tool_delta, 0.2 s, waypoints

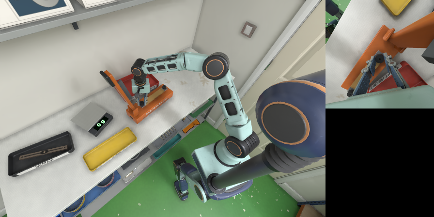R -85 765 569, -1 100 0, -99 -1 -14, 29. Base. Camera 873, 5 82 57, 100 -6 0

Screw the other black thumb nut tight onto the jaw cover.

R501500501500500476515 B500500500
